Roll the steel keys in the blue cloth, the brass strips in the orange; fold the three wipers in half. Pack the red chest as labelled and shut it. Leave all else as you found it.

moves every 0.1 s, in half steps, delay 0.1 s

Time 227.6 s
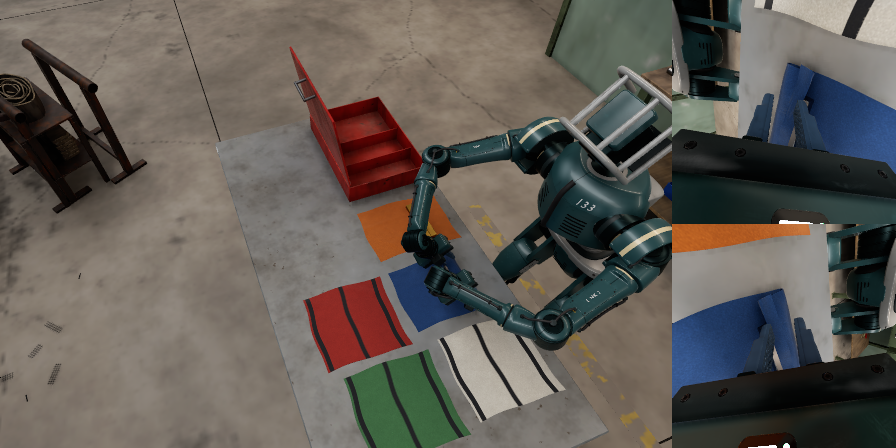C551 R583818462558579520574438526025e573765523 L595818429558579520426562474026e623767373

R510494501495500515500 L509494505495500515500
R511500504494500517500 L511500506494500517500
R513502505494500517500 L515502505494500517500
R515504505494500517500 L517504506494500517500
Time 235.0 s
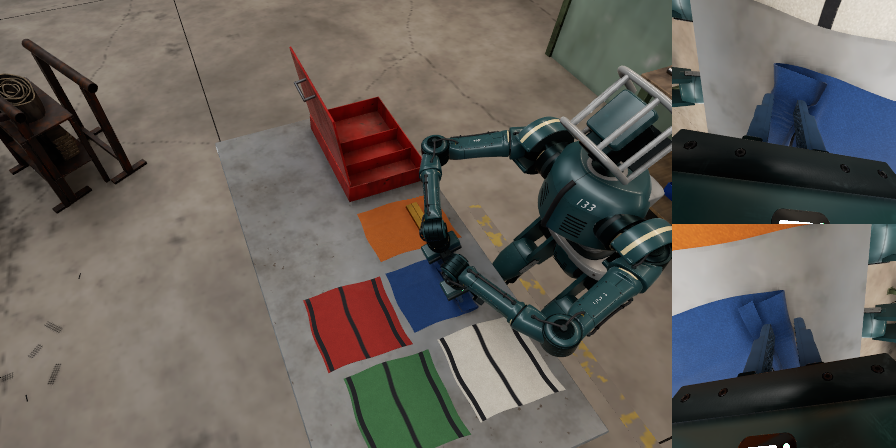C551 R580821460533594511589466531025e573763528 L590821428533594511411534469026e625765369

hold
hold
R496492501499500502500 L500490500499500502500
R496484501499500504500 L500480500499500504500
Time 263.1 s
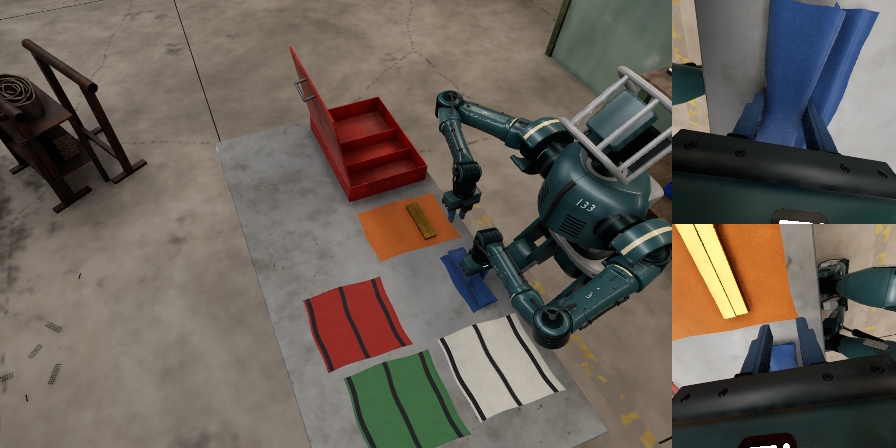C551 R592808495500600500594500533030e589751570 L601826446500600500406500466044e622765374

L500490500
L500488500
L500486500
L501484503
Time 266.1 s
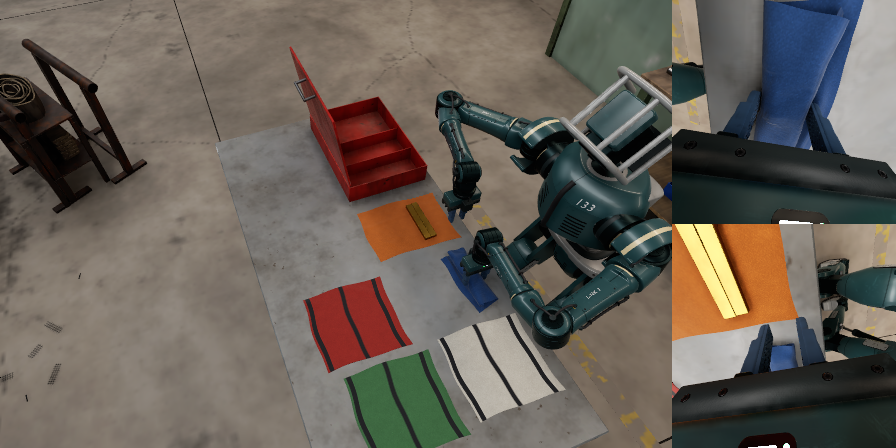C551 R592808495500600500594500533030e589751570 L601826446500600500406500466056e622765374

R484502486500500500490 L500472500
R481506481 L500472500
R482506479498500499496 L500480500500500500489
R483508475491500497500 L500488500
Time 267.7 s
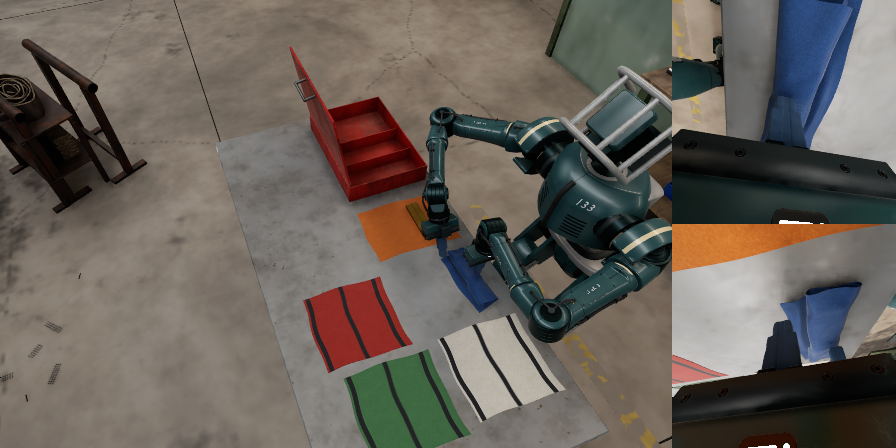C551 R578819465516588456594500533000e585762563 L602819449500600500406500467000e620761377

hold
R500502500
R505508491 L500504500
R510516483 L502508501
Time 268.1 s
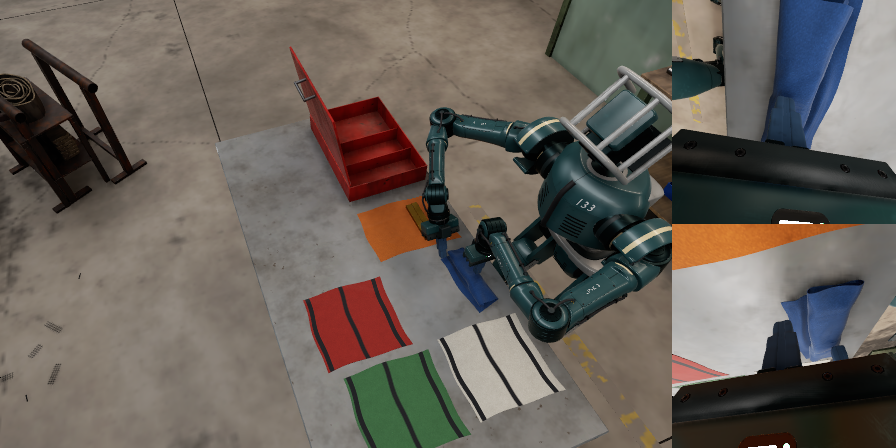C551 R579820464515588456595500533000e585763562 L603820450500600500406500467000e620761377

R511518481 L502510501
R509518482 L502508501
R507516487 L500506500
R505512491 L500506500
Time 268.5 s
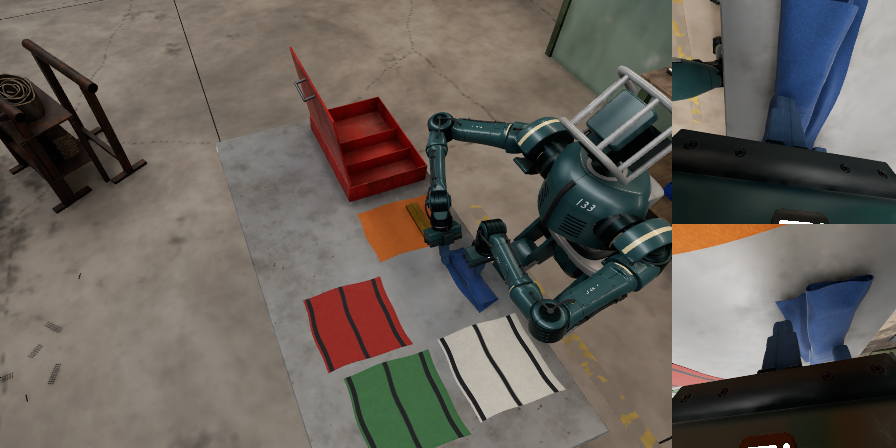C551 R581824460515588456594500533000e583765559 L603821450500600500406500467000e620762377

R501510496 L500506500
R501510498 L500504500
R500510500 L500504500
R500508500 L500504500
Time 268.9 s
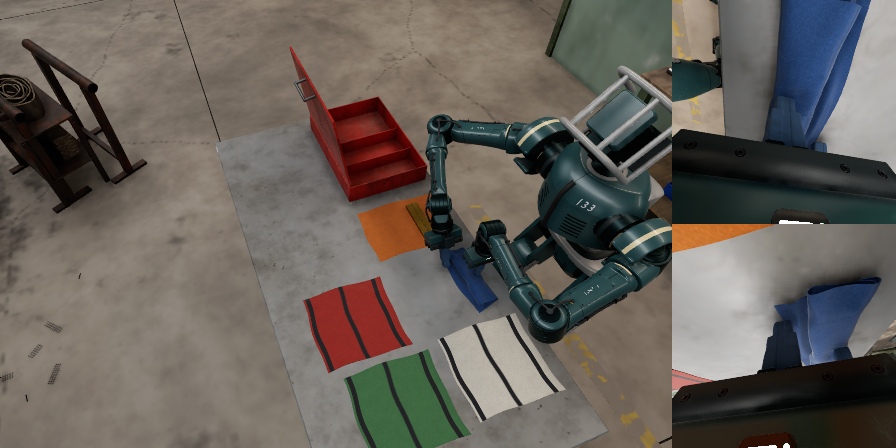C551 R581826460515588456595500533000e583766558 L603822450500600500406500467000e620763377

R499508502 L500504500
R499510502 L500504500
hold
hold
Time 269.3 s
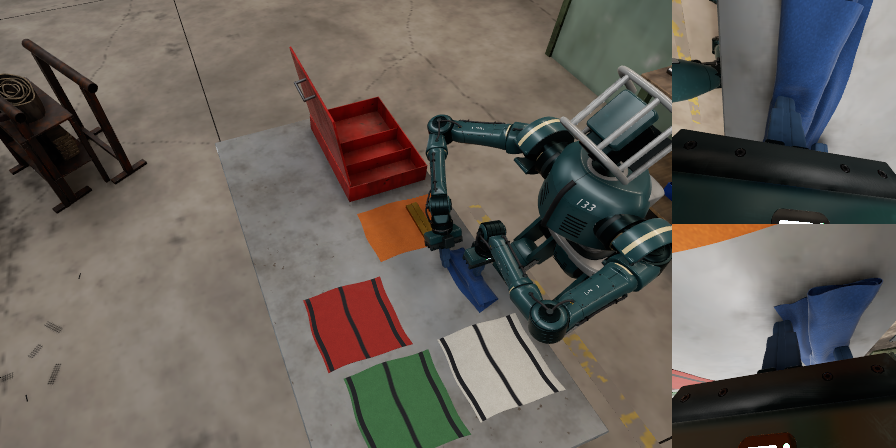C551 R581826460515588455595500533000e583766558 L603823450500600500406500467000e620763377

hold
L500502500
L498504499
hold
L496502499
L494502498
L492502497
L491502497
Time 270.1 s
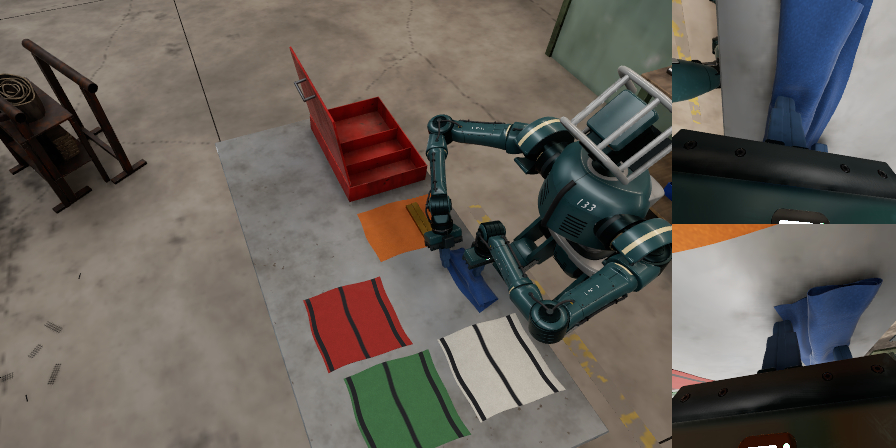C551 R581826460515588455595500533000e583766558 L602823450500600500405500467000e620763377

L487502495500498500500
L485502495
L483502494
L483502494
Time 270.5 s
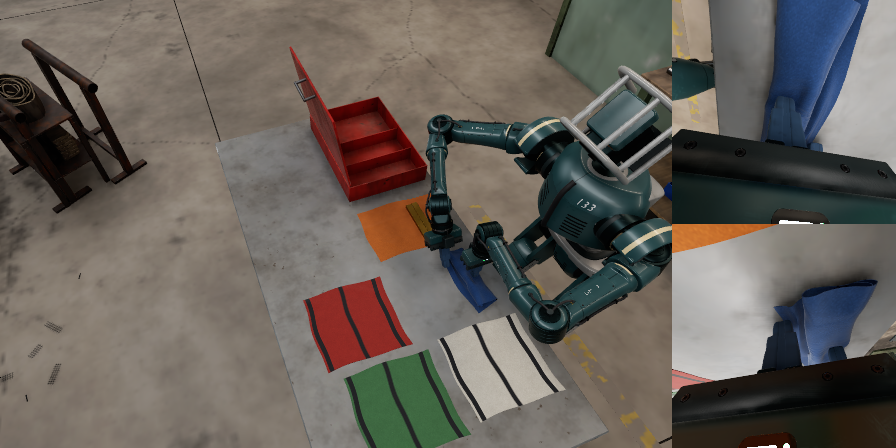C551 R581826460515588455595500533000e583766558 L600823449500600500406500467000e620763377

L482502491
hold
L494502498
hold
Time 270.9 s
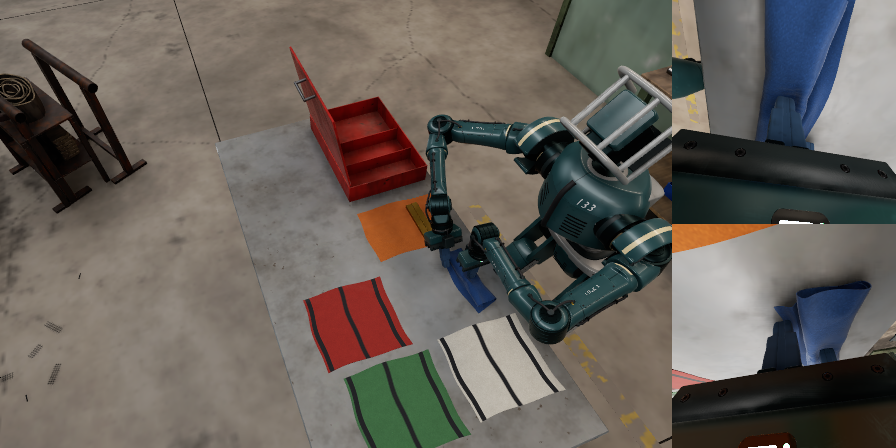C551 R581826460515588455595500533000e583766558 L598823448500600500406500467000e620763377

hold
L494502498
L491502497
L489502496
L489502496
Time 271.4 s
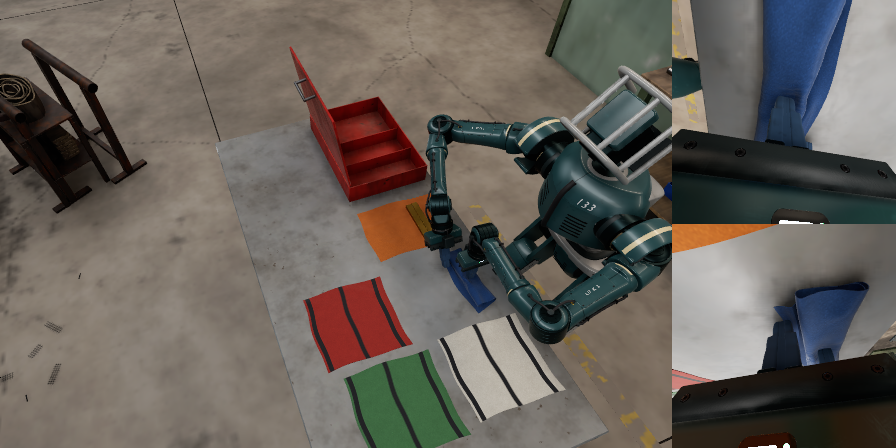C551 R581826460515588455595500533000e583766558 L597823447500600500406500467000e620763377

L489502496
L489502496
L489502496
L489502496
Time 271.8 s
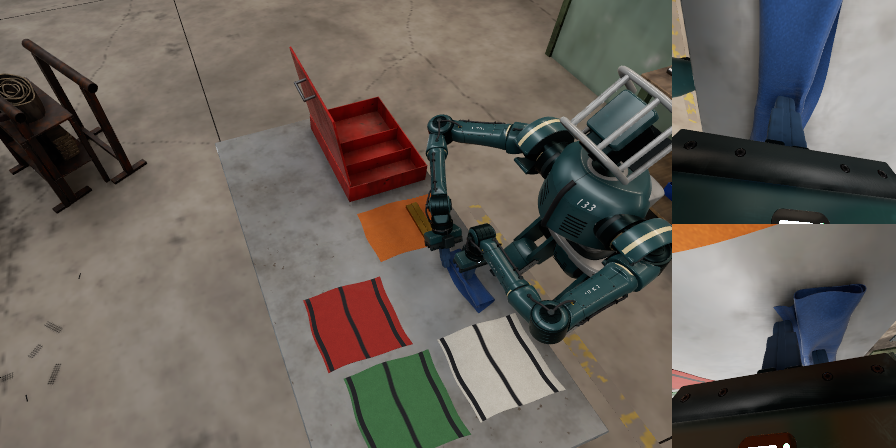C551 R581826460515588455595500533000e583766558 L595823447500600500406500467000e620763377

L489502496
L491502497
L492502497
hold
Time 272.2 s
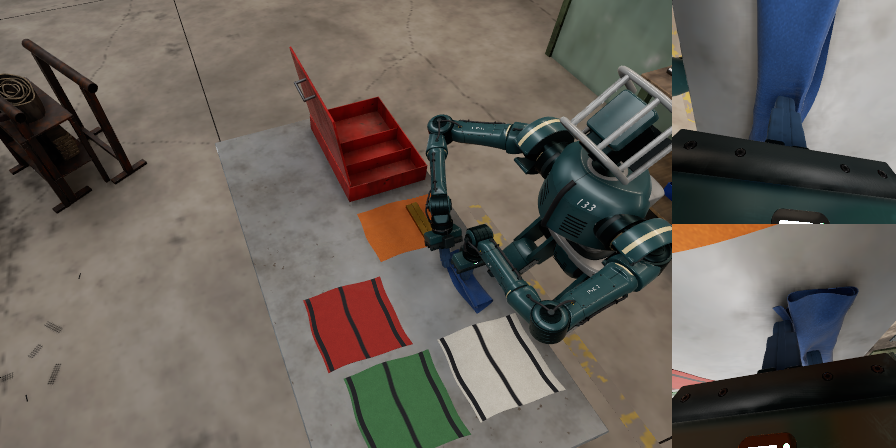C551 R581826460515588455595500533000e583766558 L593823446500600500406500467000e620763377

hold
hold
R497502501
R495494502
R495484502
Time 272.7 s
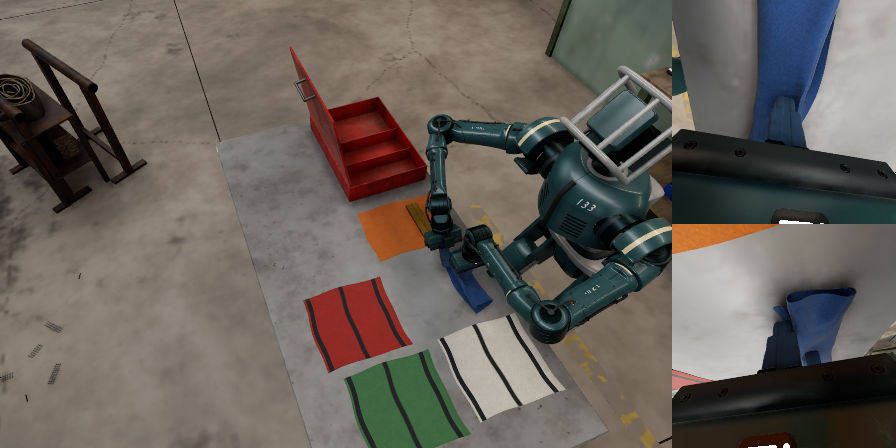C551 R580825460515588456595500533000e583766558 L593823446500600500406500467000e620763377

R496478505e499482508
R493478513
R492480523
R490480535
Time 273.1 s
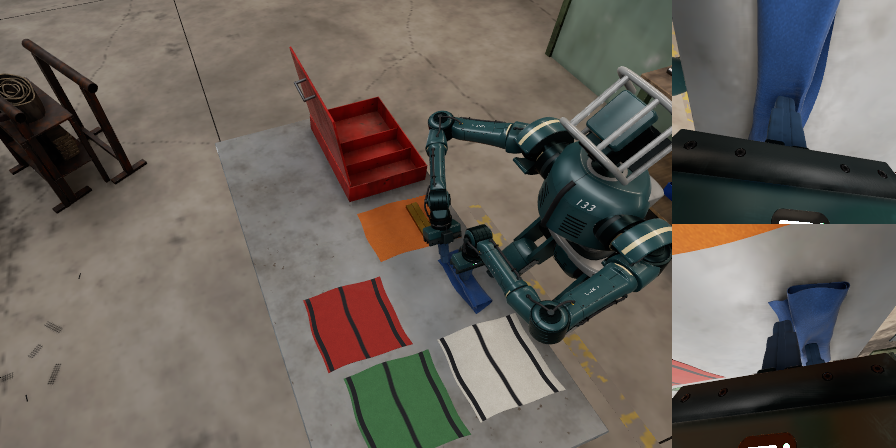C551 R579820463515588456595500533000e584763561 L593823446500600500406500467000e620763377

R488480547
R484478556
R484480558
R491490537
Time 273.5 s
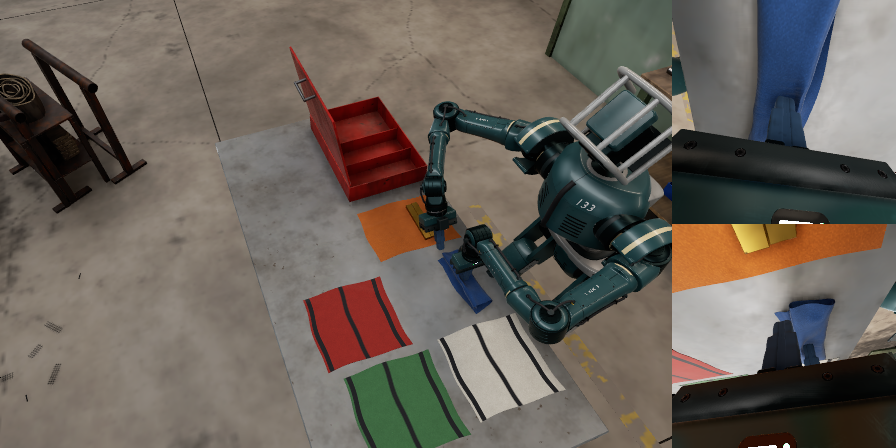C551 R576815476515588456595500532000e590759571 L593823446500600500406500467000e620763377

R498498512
hold
hold
L496502499
L492502497
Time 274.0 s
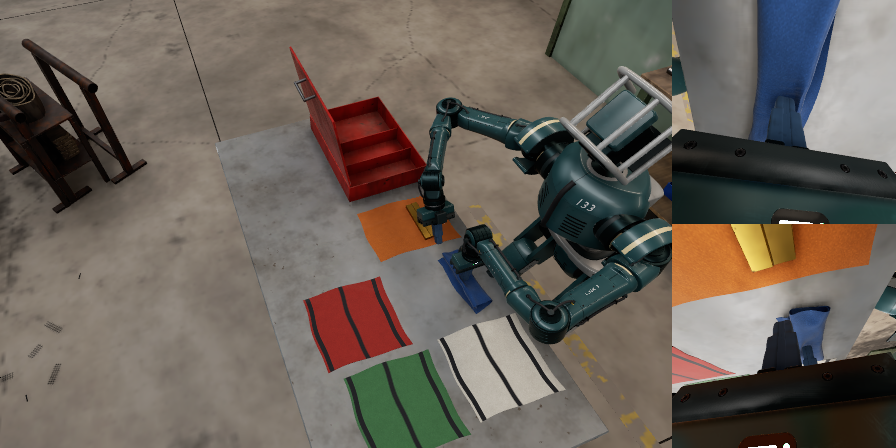C551 R576815476515588456595500533000e591759572 L593823446500600500406500467000e620763377

L491502497
L490502499
L490502499
L489502496
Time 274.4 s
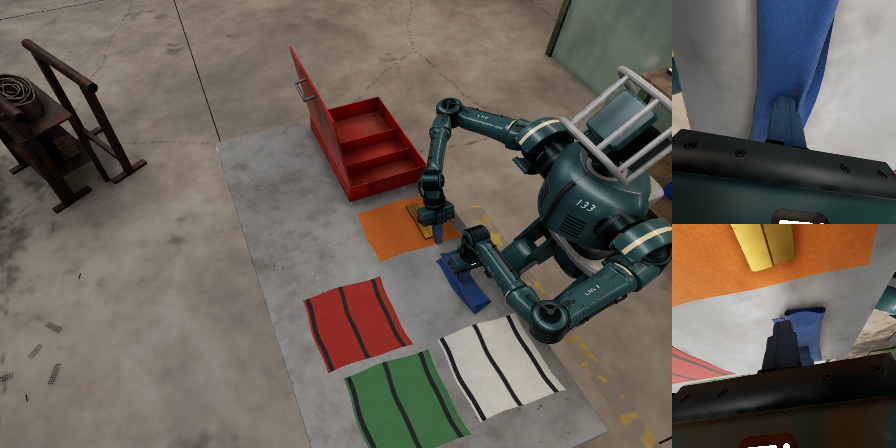C551 R576815476515588456595500533000e591759572 L591823446500600500406500467000e620763377

L489502496
L491502497
L494502498
hold
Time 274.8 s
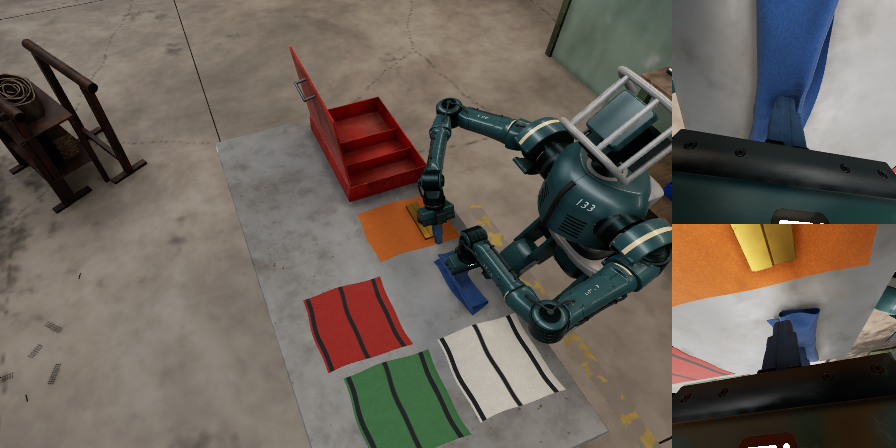C551 R576815476515588456595500533000e591759572 L589823445500600500406500467000e620763377

hold
R503496499 L498492499
R506492500 L498480499
R511492500 L500476500
R516496497502500501510 L502478501500500500510
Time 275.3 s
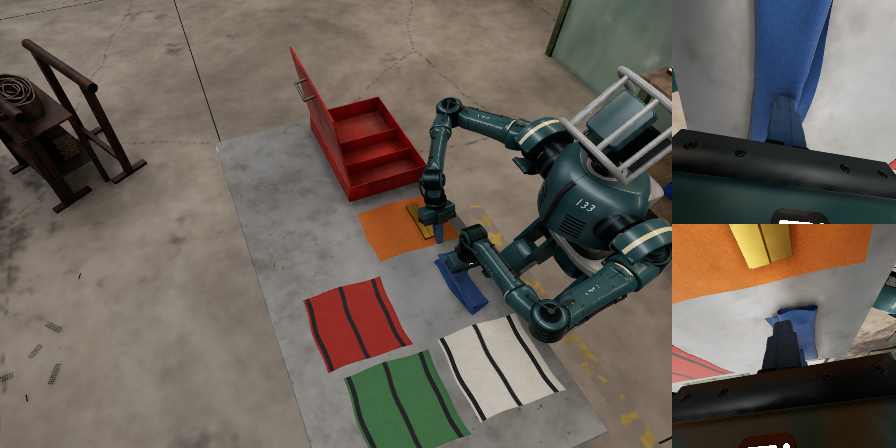C551 R578814476515589456595500533000e591759572 L589819445500600500406500467000e620761377

R521498495511498504508 L508482496500500500508
R528500493523498508512 L516486491500500500512
R535500485530500511500 L528488480e513488477
R543500475532502511509 L541488474500500500507e518484468
